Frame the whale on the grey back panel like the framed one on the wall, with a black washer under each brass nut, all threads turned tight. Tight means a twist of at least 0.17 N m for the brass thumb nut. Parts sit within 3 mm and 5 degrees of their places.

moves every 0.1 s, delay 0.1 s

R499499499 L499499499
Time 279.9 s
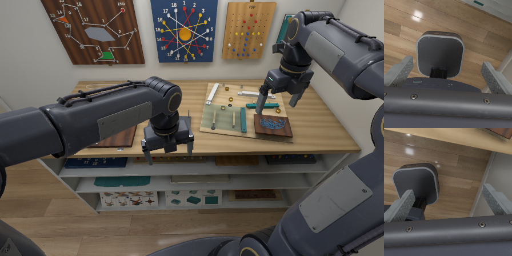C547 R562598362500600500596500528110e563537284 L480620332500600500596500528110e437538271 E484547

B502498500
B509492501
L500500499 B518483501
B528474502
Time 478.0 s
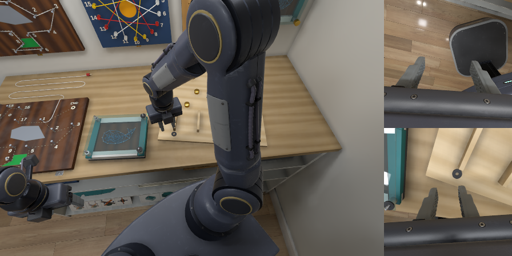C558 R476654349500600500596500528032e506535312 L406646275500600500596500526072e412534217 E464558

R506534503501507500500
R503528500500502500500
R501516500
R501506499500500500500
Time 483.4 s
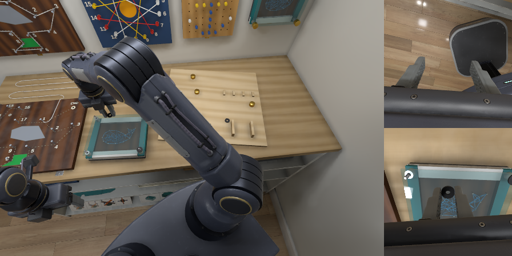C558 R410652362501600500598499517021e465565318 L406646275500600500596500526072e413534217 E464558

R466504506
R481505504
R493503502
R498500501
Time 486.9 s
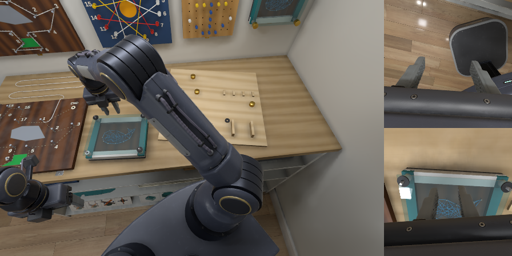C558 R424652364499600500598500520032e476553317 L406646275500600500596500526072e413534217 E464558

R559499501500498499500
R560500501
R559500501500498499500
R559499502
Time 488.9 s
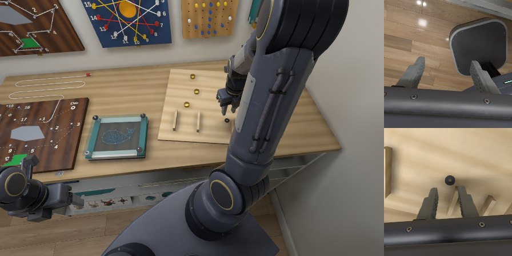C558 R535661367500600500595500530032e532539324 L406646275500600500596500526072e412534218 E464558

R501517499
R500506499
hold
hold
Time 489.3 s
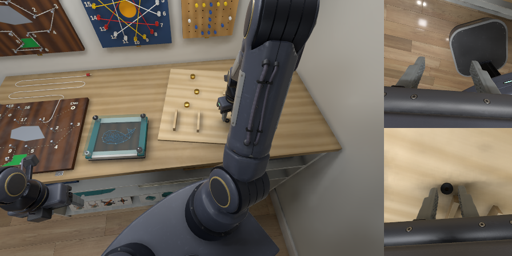C558 R536667367500600500595500530032e531541327 L406646275500600500596500526072e412534217 E464558

hold
hold
R499499499
hold
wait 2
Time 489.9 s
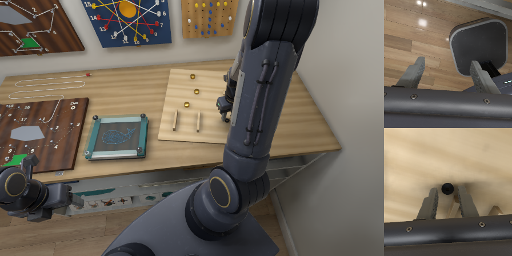C558 R535667367500600500595500530032e531541327 L406646275500600500596500526072e412534217 E464558

R500503498
R500506498
R500508498
R500507499
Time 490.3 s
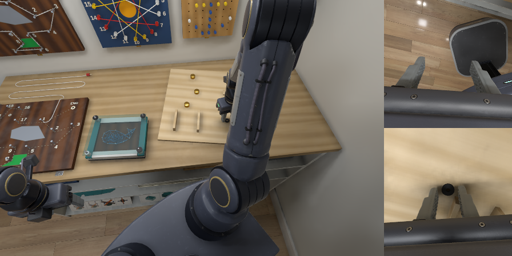C558 R535669367500600500595500530032e530542329 L406646275500600500596500526072e412534217 E464558

R500505499
R500503499
R500502499
hold
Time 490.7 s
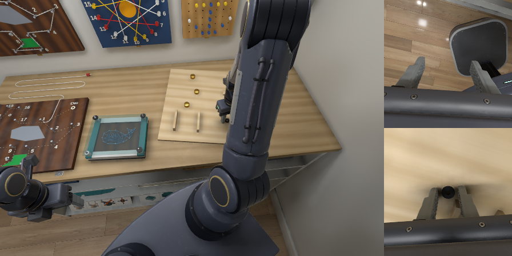C558 R535671367500600500595500530032e530543330 L406646275500600500596500526072e412534218 E464558

hold
R500499499
R500498499
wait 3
R501499499500500500497
hold
hold
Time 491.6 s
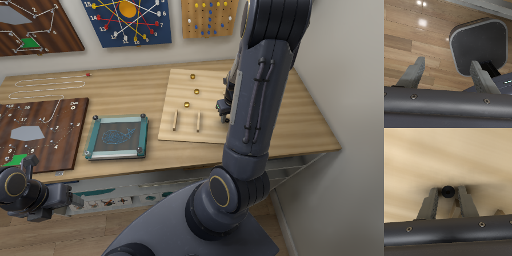C558 R535671367500600500595500530032e530543330 L406646275500600500596500526072e412534217 E464558

hold
hold
R500499499500500500497
R500499499500500500497
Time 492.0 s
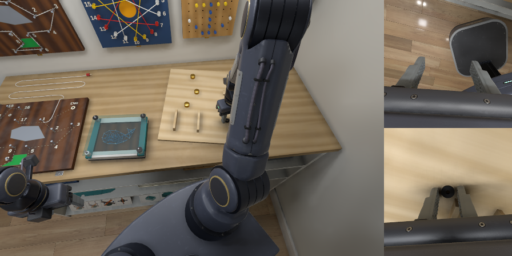C558 R535671367500600500595500530027e530543330 L406646275500600500596500526072e412534217 E464558

R500500499500500500497
R500500500501500500497
R500499500501500500497
R500499499500500500497
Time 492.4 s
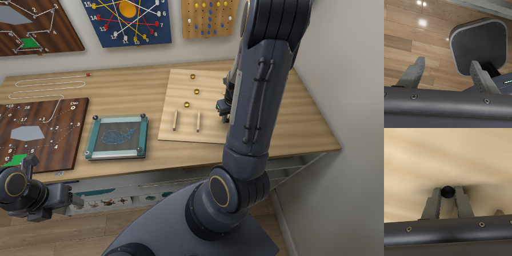C558 R535671367500600500595500530021e530543330 L406646275500600500596500526072e412534217 E464558

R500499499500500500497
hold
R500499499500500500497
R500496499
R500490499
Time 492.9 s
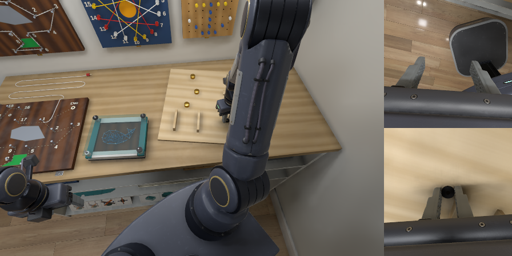C558 R535670367500600500595500530021e530543330 L406646275500600500596500526072e412534217 E464558

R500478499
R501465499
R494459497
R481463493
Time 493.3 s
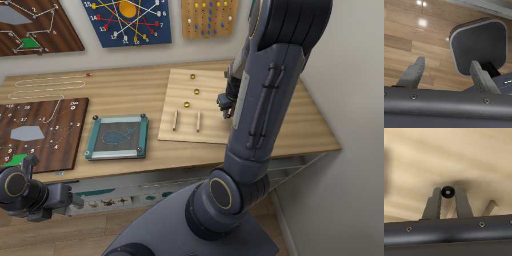C558 R534658367500600500595500530021e533537319 L406646275500600500596500526072e412534217 E464558

R465475488
R452488484e492494486
R446497482e484496494
R444500482e480498498
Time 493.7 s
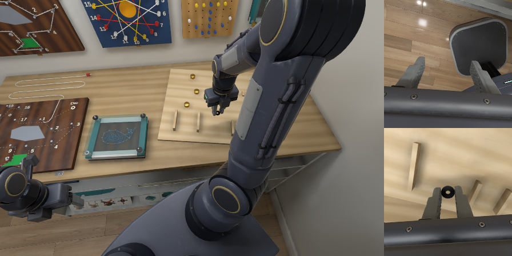C558 R517651361501600500595499530021e531534312 L406646275500600500596500526072e412534218 E464558

R443500481e478498499
R443499481e475499499
R442499481e471500499
R443500482e469501498
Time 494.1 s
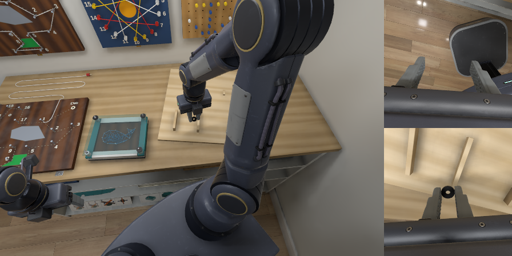C558 R493652354501600500595499530021e520533311 L406646275500600500596500526072e412534218 E464558

R443500481e467502497
R444499482e466503496
R445499482e466505495
R443499481e464507494
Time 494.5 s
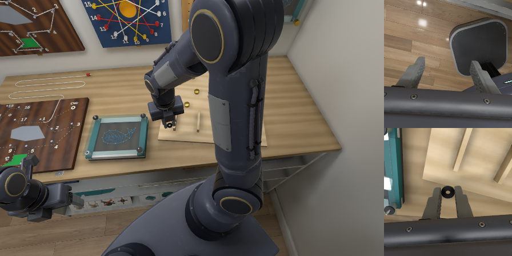C558 R470652347501600500595499530021e506535310 L406646275500600500596500526072e412534218 E464558

R443499481e464508493
R444499482e465510492
R444500482e465512492
R444500482e465514491
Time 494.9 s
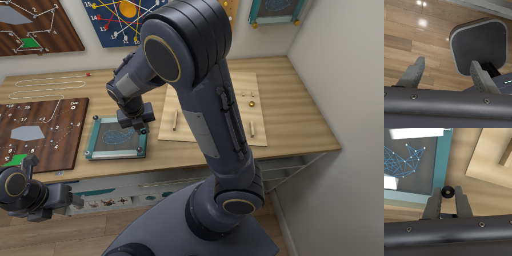C558 R446651339501600500595499530021e491539306 L406646275500600500596500526072e413534217 E464558

R444499482e465515491
R443499482e465517490
R444499482e466519491
R446500483e467522491
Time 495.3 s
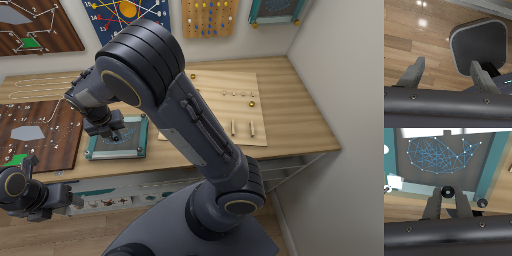C558 R422652332501600500595499530021e477546302 L406646275500600500596500526072e413534218 E464558

R446500483e467524492
R449501484e469525493
R461503487e476522495
R476506492e483517497
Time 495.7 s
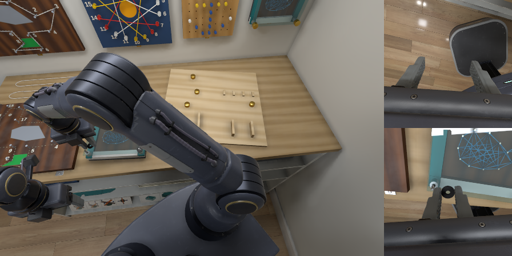C558 R402652326501600501595499530021e465555299 L406646275500600500596500526072e413534218 E464558

R489505496e491510499
R497502499e497504501
Re500501501
hold
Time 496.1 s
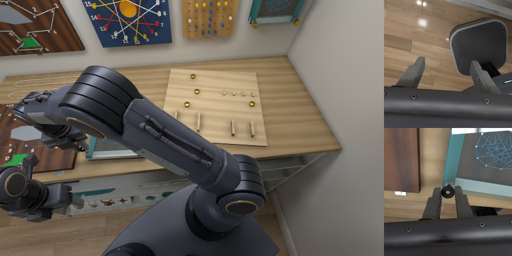C558 R399654325501600500595499530021e462558299 L406646275500600500596500526072e413534217 E464558

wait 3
R503500501
hold
R502499501
hold
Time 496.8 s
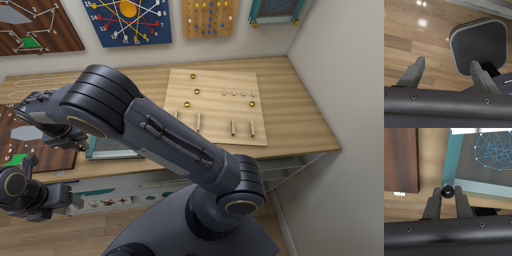C558 R399654325500600501595499530021e463558299 L406646275500600500596500526072e413534217 E464558

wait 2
R501502499
R502504498
R502505498
R502505498
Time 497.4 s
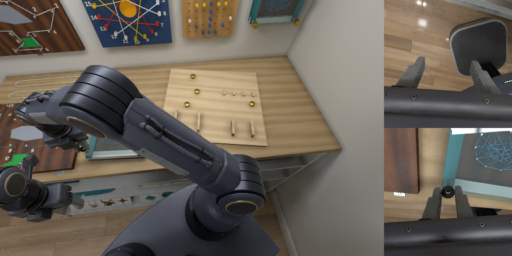C558 R399655325500600501595499530021e462558299 L406646275500600500596500526072e413534217 E464558

R501506499
R501506499
R501505500
R502504500
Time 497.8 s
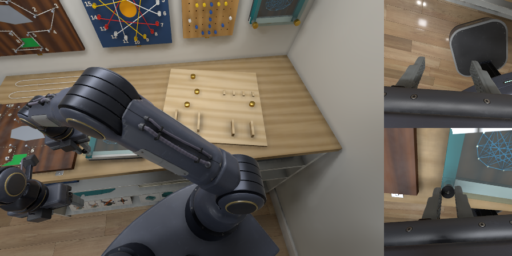C558 R399658325500600501595499530021e461559299 L406646275500600500596500526072e413534217 E464558

R502504500
hold
hold
hold
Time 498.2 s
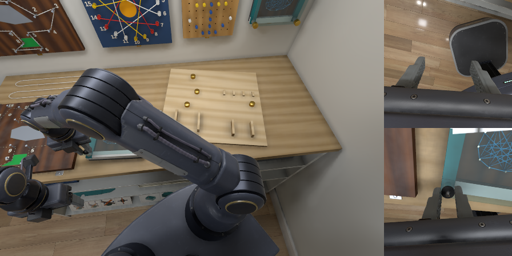C558 R399659325500600500595499530021e461560299 L406646275500600500596500526072e413534217 E464558

R501499500500500500513
hold
hold
hold
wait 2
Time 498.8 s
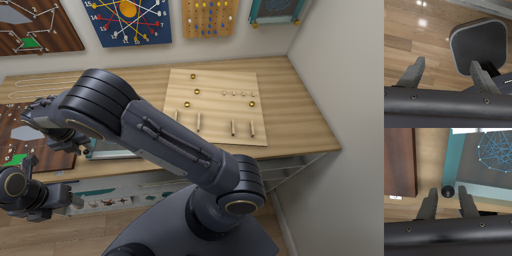C558 R399659325501600500595499530034e461560299 L406646275500600500596500526072e413534217 E464558

R501497500
R501490500
R506484503
R518481511
R532484521
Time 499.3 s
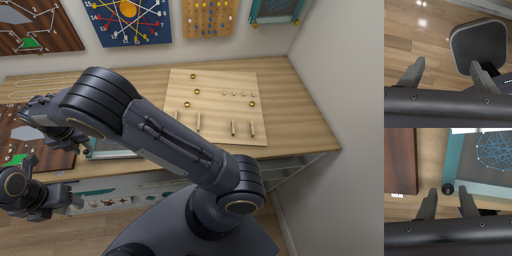C558 R401655326501600501595499530034e464556300 L406646275500600500596500526072e413534217 E464558

R542490529
R549496533
R552499535
R551500533
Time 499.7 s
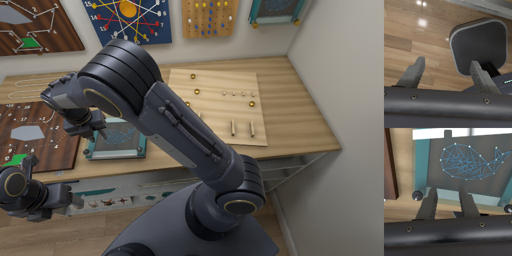C558 R418652338500600500595500530034e476548306 L406646275500600500596500526072e413534217 E464558

R551500534
R551499534
R551499535
R550499533e525493515
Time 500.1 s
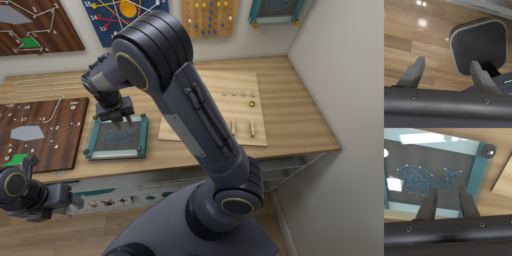C558 R439652352500600500595500530034e488544314 L406646275500600500596500526072e413534217 E464558

R550499533e524495515
R550499534500500500500e525497516
R551500534e525499516
R551500534e524500516
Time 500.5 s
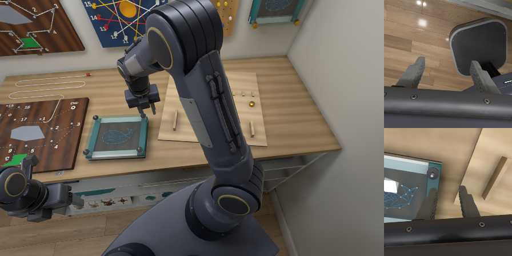C558 R459652366500600500595500530034e498542321 L406646275500600500596500526072e413534217 E464558

R550499533e522501516
R550500534
R551501534
R544508529
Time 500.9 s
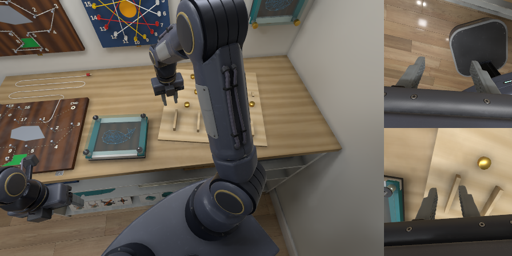C558 R480652380500600500595500530034e507543327 L406646275500600500596500526072e412534217 E464558

R533523522
R518533512
R507529504
R502518500
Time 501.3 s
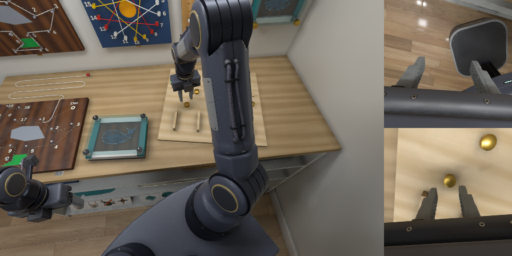C558 R491662388500600499595500530034e508549335 L406646275500600500596500526072e412534217 E464558

R500507499
hold
hold
hold
hold
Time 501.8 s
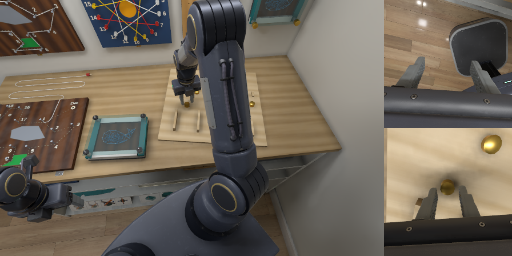C558 R491665388500600500595500530034e508550336 L406646275500600500596500526072e412534217 E464558

R500499499
R499499498
hold
R500499499
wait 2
R501501500
R501504500
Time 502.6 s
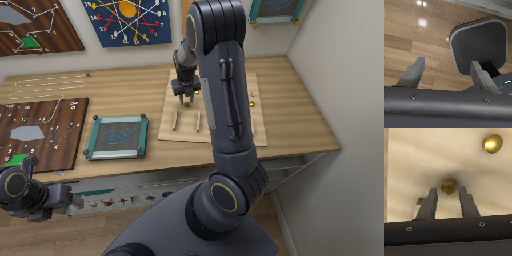C558 R491665388500600500595500530034e507550336 L406646275500600500596500526072e412534217 E464558

R501505500
R500505499
R500505499
R501506499
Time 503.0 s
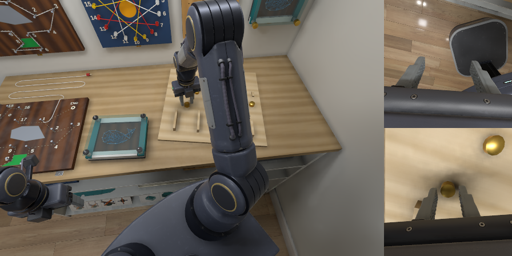C558 R491667388500600500595500530034e507551337 L406646275500600500596500526072e412534217 E464558

R501506499
R500505499
R500504499
hold
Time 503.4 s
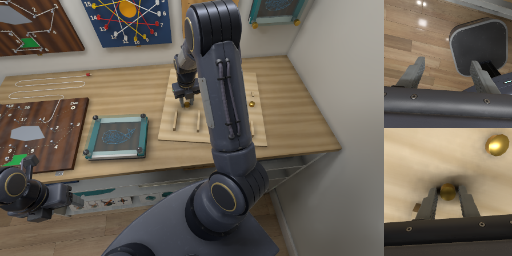C558 R491670388500600500595500530034e506552339 L406646275500600500596500526072e412534217 E464558

hold
hold
R500499500500500500482
hold
hold
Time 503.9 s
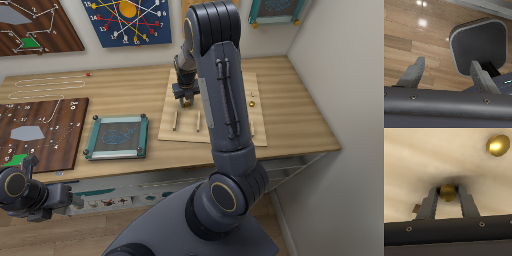C558 R491670388500600500595500530025e506552339 L406646275500600500596500526072e412534217 E464558

R501500499
R501498499
R501493499
R500485499
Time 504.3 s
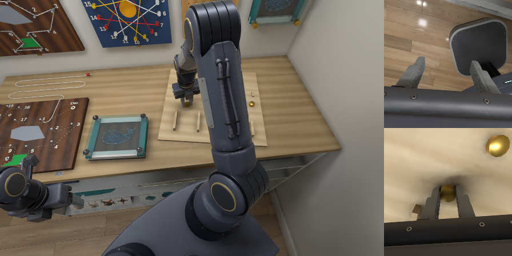C558 R491669388500600500595500530024e507552338 L406646275500600500596500526072e412534217 E464558

R500472499
R499462498500497500500
R495459496501488500500
R489466493500477500500
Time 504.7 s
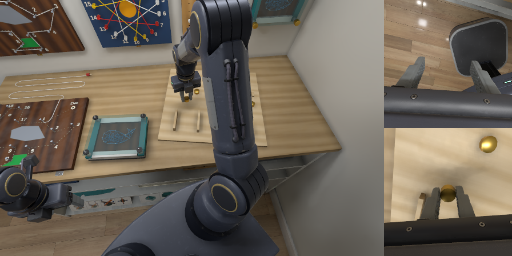C558 R490656387500600500593500537024e510545332 L406646275500600500596500526072e412534217 E464558

R482481490500465500500
R477492488500455500500
R474498486500450500500
R475499486500450500500
